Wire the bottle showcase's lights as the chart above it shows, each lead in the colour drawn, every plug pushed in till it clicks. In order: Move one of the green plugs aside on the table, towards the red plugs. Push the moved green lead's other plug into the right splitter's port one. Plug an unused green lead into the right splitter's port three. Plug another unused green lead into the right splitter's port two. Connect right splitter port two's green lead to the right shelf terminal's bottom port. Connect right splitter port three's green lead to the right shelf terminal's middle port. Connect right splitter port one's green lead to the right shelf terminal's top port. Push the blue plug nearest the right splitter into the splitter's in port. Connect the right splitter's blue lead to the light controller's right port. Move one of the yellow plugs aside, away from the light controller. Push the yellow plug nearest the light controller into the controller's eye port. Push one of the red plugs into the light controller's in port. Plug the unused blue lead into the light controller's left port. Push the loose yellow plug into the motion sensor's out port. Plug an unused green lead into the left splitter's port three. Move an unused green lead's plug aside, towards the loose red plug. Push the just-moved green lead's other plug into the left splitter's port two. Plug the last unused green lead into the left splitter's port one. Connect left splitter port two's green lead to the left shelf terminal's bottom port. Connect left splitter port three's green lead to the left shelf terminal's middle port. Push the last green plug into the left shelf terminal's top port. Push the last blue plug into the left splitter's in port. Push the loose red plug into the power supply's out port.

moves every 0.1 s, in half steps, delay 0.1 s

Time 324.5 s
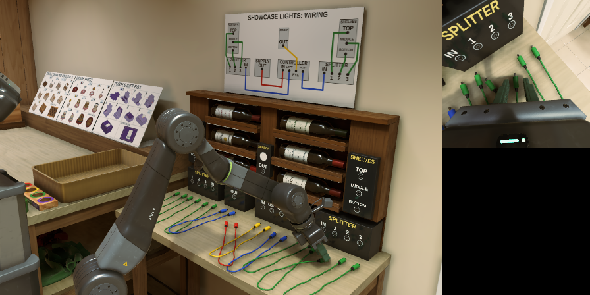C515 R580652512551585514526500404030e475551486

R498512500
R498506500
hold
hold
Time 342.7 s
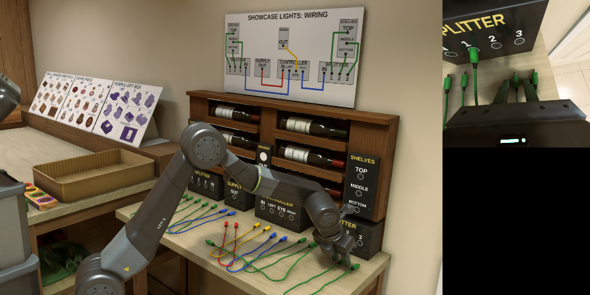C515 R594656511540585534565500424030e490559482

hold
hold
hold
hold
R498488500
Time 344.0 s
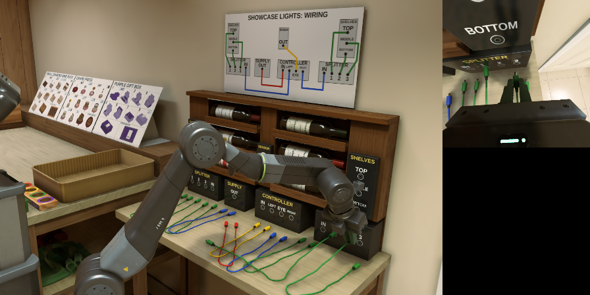C515 R599638511538585537570500428011e489558481

R511528508
R503516505
R499510504500500500500
hold
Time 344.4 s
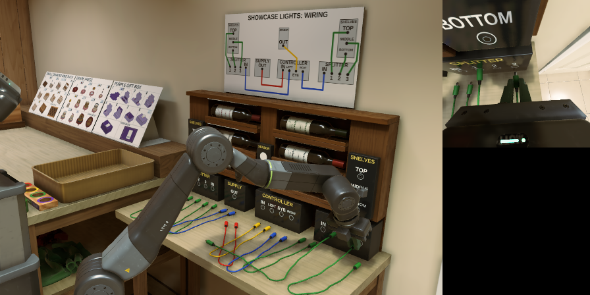C515 R603644513537585538572499431011e494562482

hold
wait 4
R500498502
R503498505
R505498507
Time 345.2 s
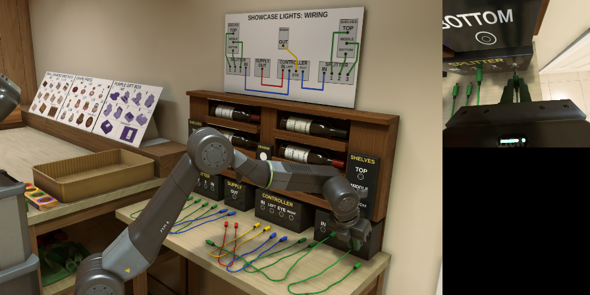C515 R603645513537585538572500431011e494562482

R505498507
R505498507
R505498507
R505498507
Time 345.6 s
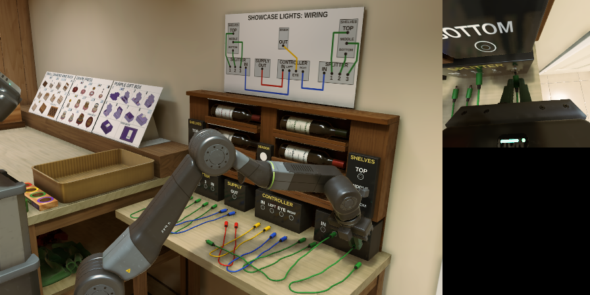C515 R605645515537585538572500431011e495564483

R505498507
R505498507
R507498509
R509498509
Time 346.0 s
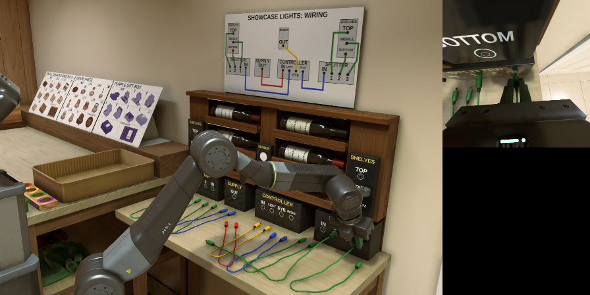C515 R606645516536585538573500431011e496565484

R510498512
R509498511
hold
hold
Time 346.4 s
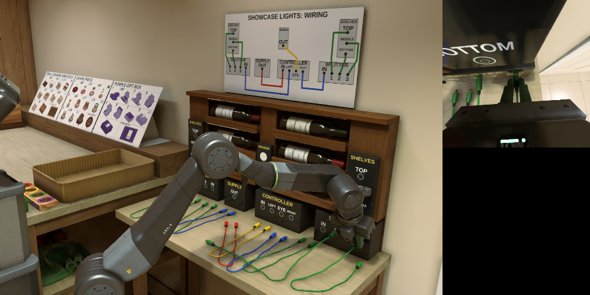C515 R607645517536586538572500431011e498566484

hold
R503498505503500496519
R502498502
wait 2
R496496499
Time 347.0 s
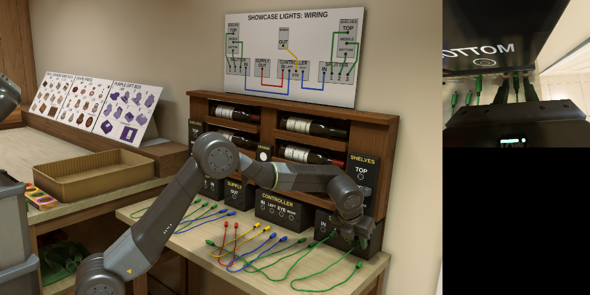C515 R607645518537585538573500431030e498566484

hold
hold
hold
R493482495
R485466494
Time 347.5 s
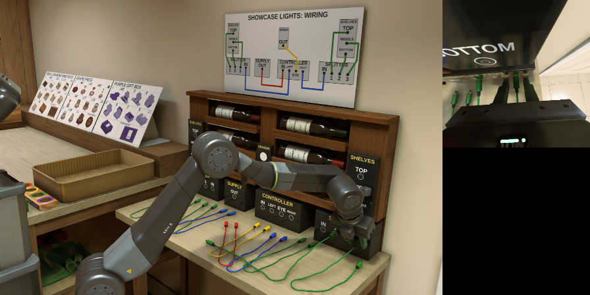C515 R607645517537585538572500431030e497566484

R470452500500504500500
R454452514500508500500
R437468533500512500500
R425486548500516502500
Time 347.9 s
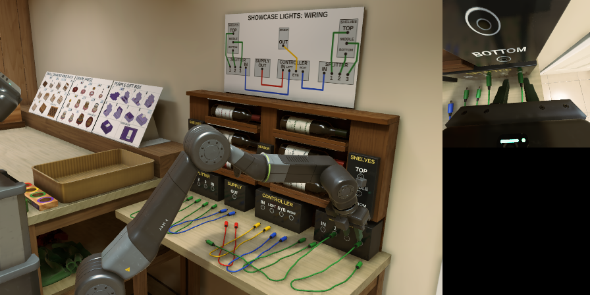C515 R601636518538584538570500429030e490560483

R421500556500516500500
R422508554500514500500
R433516545500510500500
R449520535498506500500
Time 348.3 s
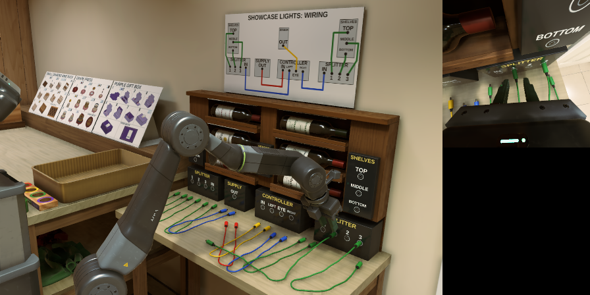C515 R585636529542585533562500421030e477552487

R464520523500504500500
R478514515500502500500
R487506506
R493502503
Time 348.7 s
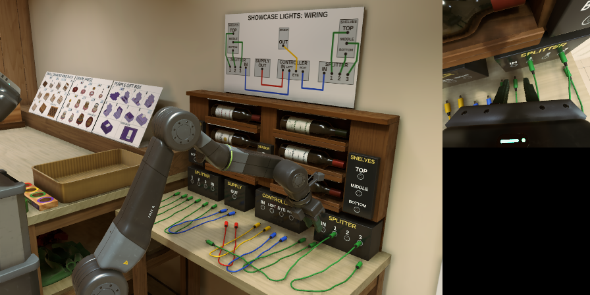C515 R577640534543585531559500419030e473551489

R496500501
hold
hold
hold
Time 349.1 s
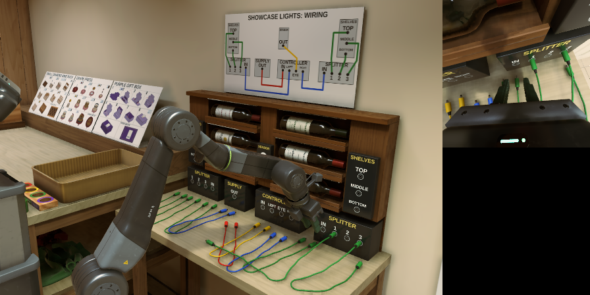C515 R577641535543585531559500419030e472550489

hold
R500514500
R500530500500502500500
R498544500
R496550499
R498546500
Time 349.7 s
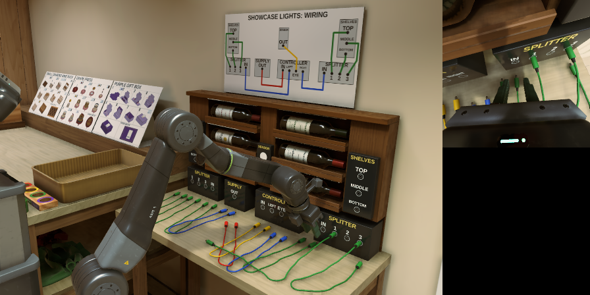C515 R577647535543585531558500419030e475552491

R498536500
R498522500
R498512500
R498504500
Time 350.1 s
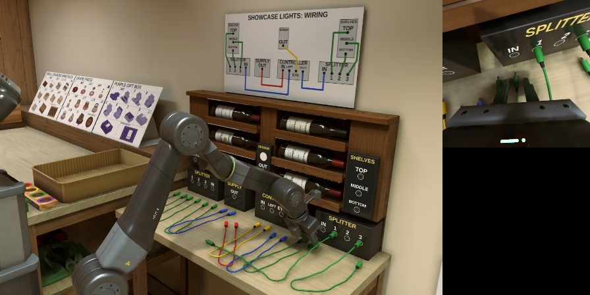C515 R577655535543585531558500419030e478554493

hold
hold
R498498500500500500470
hold
hold
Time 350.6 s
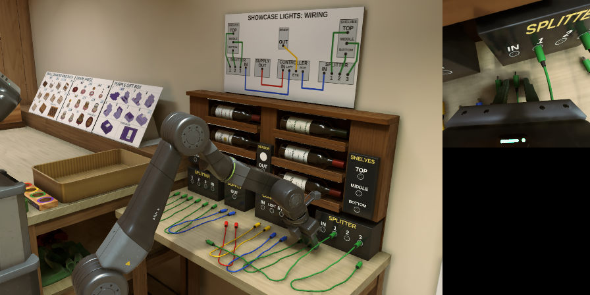C515 R577656535543585531558500419030e478554493

hold
hold
hold
R498496498
R501482496
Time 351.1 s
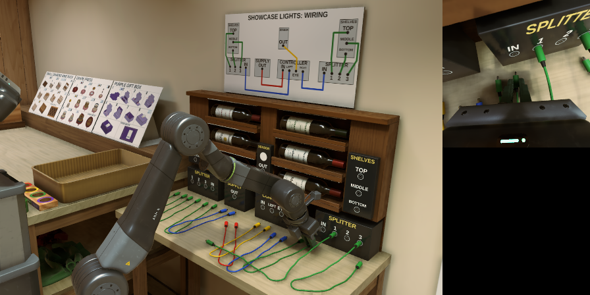C515 R577656535543585531558500419011e478554493

R503464494
R507444493
R512432488
R526432471500494500500
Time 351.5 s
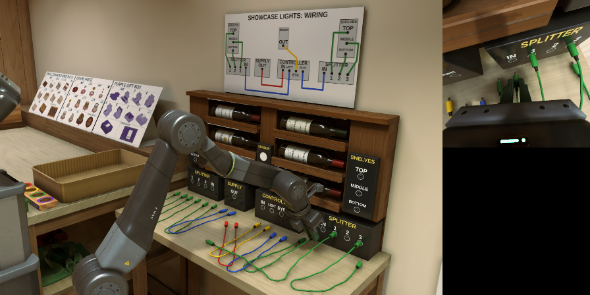C515 R578647534543585531558500419011e476553491

R540440457500486500500
R554464445500480500500
R558490444500480500500
R551516457502484500500
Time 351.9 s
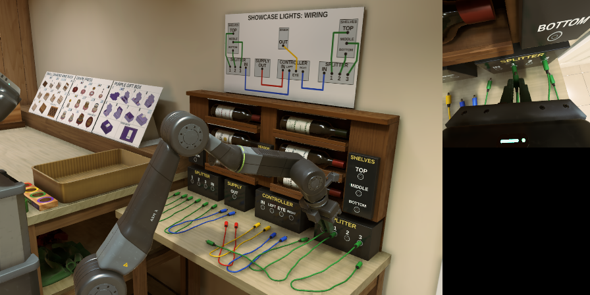C515 R588637524539585535567500426011e478553486

R536530477500488500500
R521530493
R508522501500498498500
R502514502
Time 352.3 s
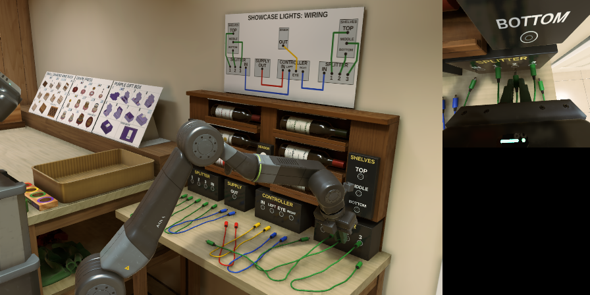C515 R595643520536585538572500431011e488558484

hold
R498500502
hold
hold
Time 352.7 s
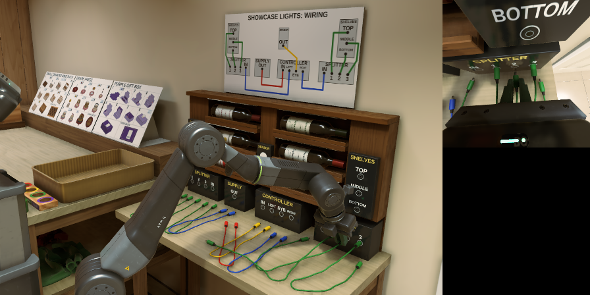C515 R596645520537585538572500431011e489559484

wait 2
R500498502
R501500504
R503500507
R503498508
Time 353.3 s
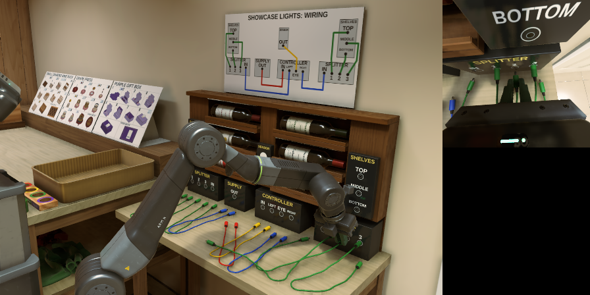C515 R596645521537585538572500431011e489559485

R505498509
R505498507
R505498507
R505496507
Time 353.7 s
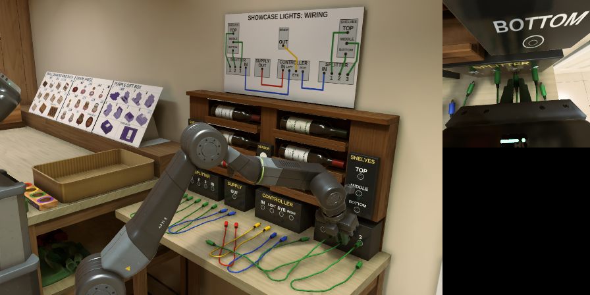C515 R597645522537585538572500431011e490560486

R505496509
R507496509
R507496509
R509498511
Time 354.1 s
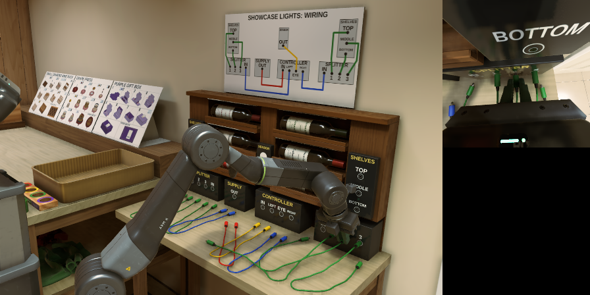C515 R598645523536585538572500431011e491561486

R509498511
hold
hold
R501498504502500498519
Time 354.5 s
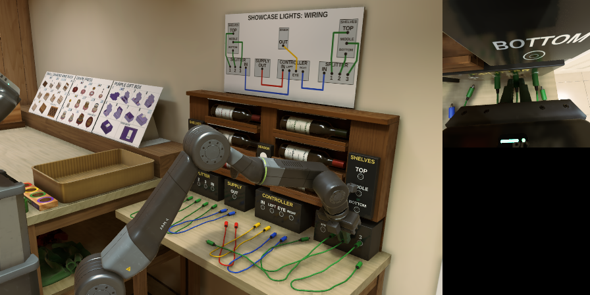C515 R599645524536585538572500431011e492562487

R500498502
hold
hold
hold
hold
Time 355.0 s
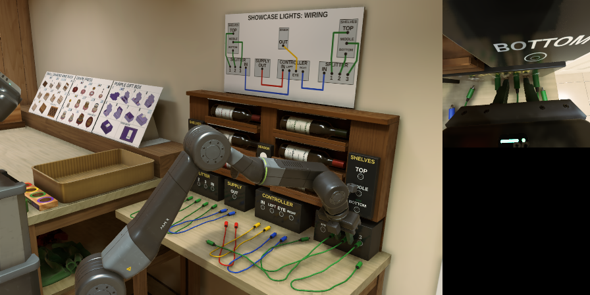C515 R599645525536585538572500431030e492562487

hold
hold
R493482495
R487464494500502500500
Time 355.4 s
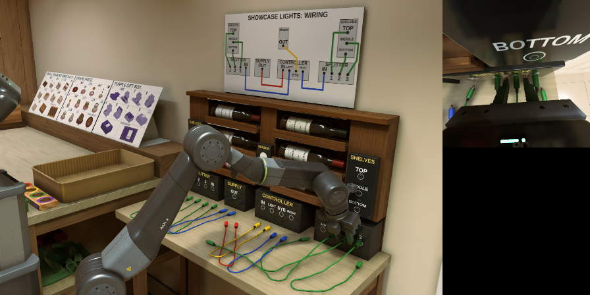C515 R599645524536585538572500431030e492562487

R471452502500510500500
R457454516500518500500
R442466536498528500500
R434486551498536500500
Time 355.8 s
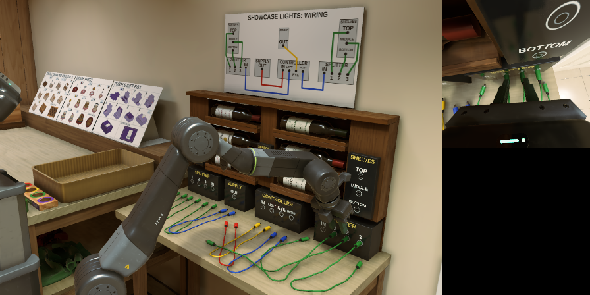C515 R593636526540585535565500424030e485557486

R429502561500538500500
R431510559500534498500
R440516550500526498500
R454520540500518500500
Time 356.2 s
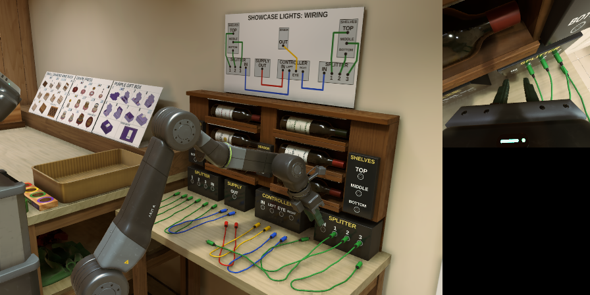C515 R578637538548585523544499410030e472551492

R468518526500510502500
R479514517500504500500
R489508509502502500500
R493504503
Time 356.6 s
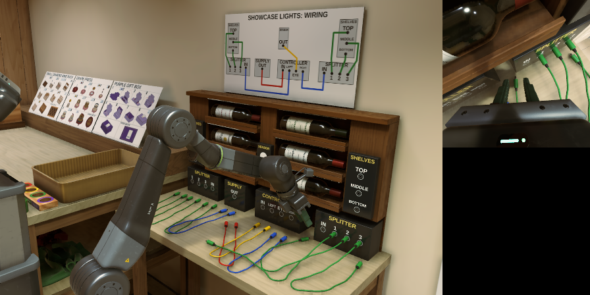C515 R573640543549585519538499407030e469551495

R498500500500500500500
hold
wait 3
R498512500500502500500
R498530500
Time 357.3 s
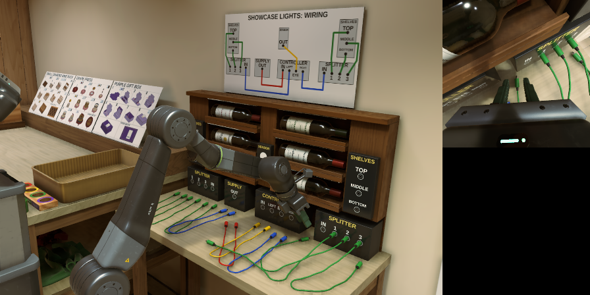C515 R572641544549585520537500407030e469551495

R498546500500502500500
R498552500500502500500
R498546500
R498534498
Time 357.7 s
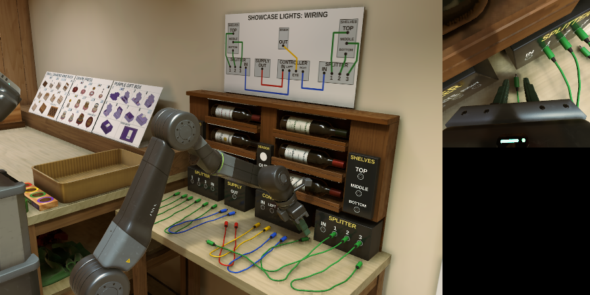C515 R572650544549585519536500407030e472553498

R498522498
R500512500
hold
R498500500
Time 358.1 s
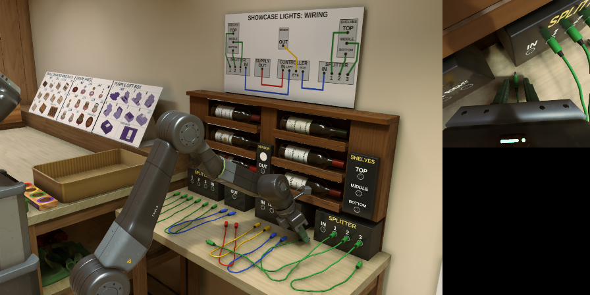C515 R572655544549585519536500407030e474555499

hold
hold
R498498498500500500470
hold
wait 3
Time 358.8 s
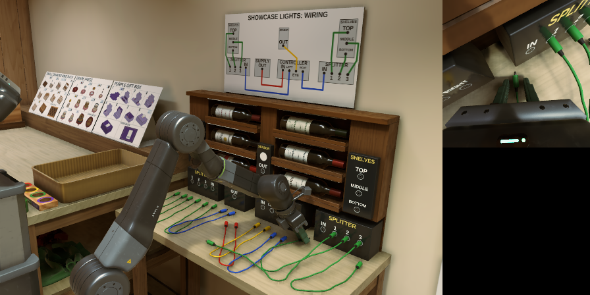C515 R572656544549585519536500407023e474555499

hold
R498496500
R496482497
R493462493
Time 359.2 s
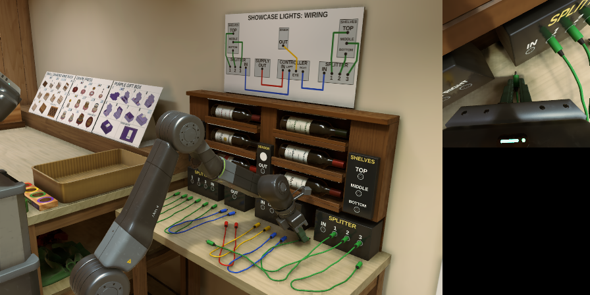C515 R572656544549585519536500407012e474555499

R490438484
R491424477500498500500
R506422458500488500500
R523428441500480500500
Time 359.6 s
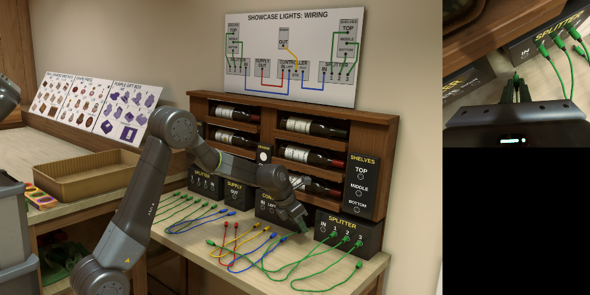C515 R571644541549585519536500407012e469550495

R536436428502476500500
R541444425500474500500
R543448423500472500500
R543448423500470500500
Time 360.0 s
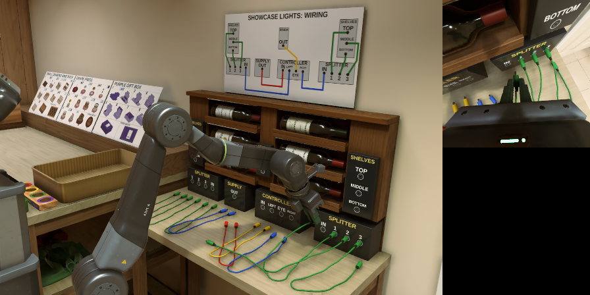C515 R577632529546585526549501413012e468548485

R552450431500470500500
R560454444500472498500
R562470478500480500500
R553484510500490500500
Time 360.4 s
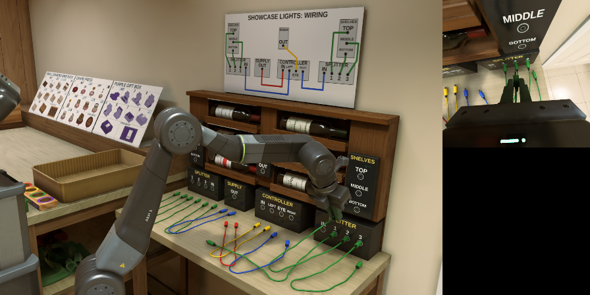C515 R589620513538585537569500427012e476550479

R539496526
R523498521
R510498514500500498500
R503498507
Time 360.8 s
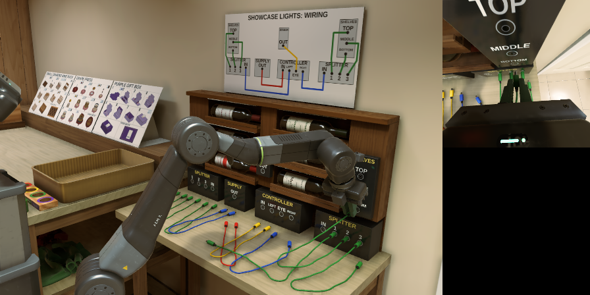C515 R598618515536585538572501431012e485556481

hold
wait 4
R500498502
R501500506
R503500508
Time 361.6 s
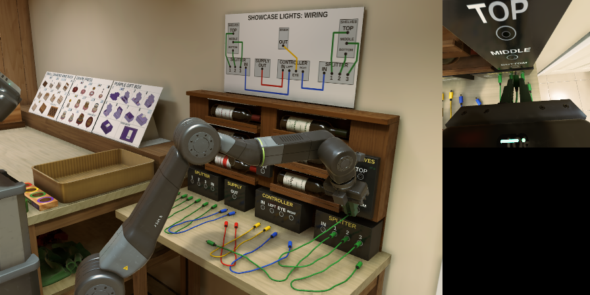C515 R599619516537585538572500431012e486556481

R505498509
R505498509
R505498509
R505498507
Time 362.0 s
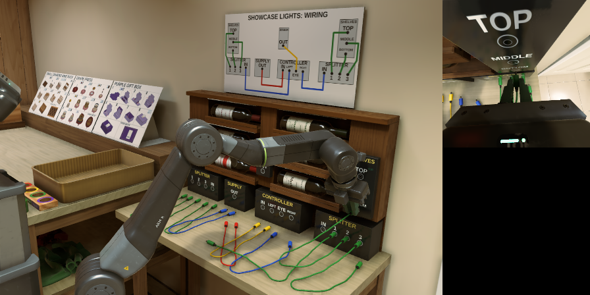C515 R601619518537585538572500431012e487558483

R505498507
R505498509
R507498509
R509498511
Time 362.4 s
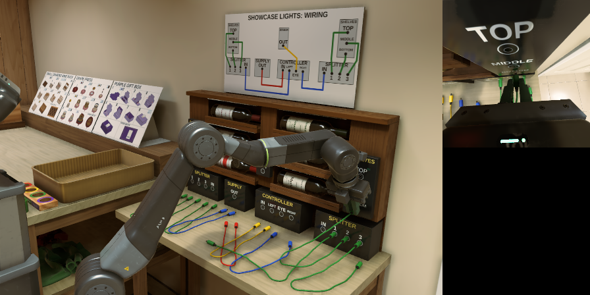C515 R602619519536585538572501431012e489559483

R510498514
R509498511
hold
hold
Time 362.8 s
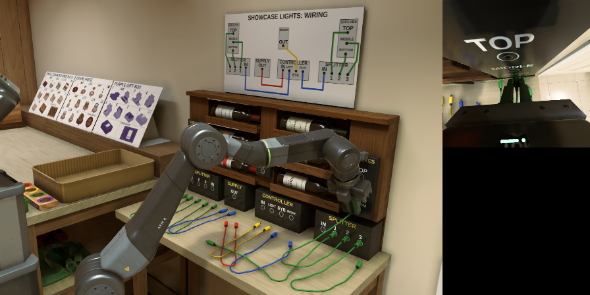C515 R603619520536585538572501431012e490560484

R503498507503500496518
R501498504
hold
hold
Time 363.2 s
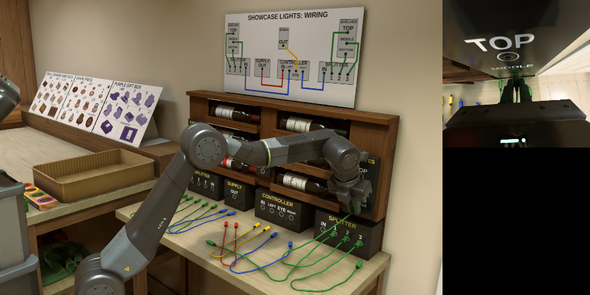C515 R603619520536585538572500431012e490560484

hold
hold
hold
hold
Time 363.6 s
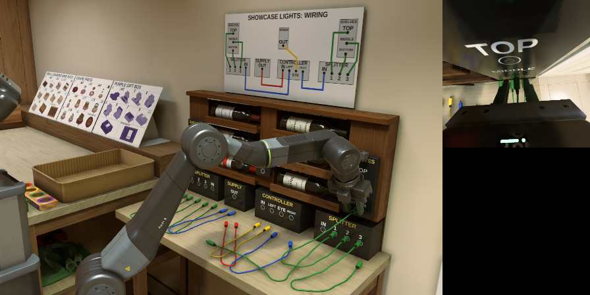C515 R603619521537585538572500431030e490560484

hold
R496498499
R496498497
hold
hold
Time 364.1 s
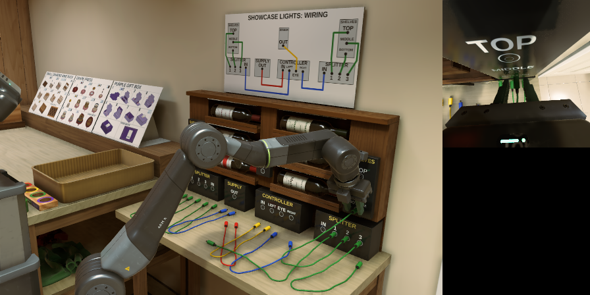C515 R603619521537585539572500431030e490560484

hold
R487486490
R475474478
R461470462
R449480448
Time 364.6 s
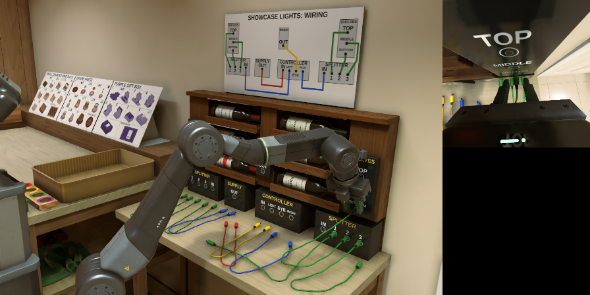C515 R601616519537585539572500431030e487557482

R440494437
R441512431498498500500
R475544446498494500500
R515570468500492502500
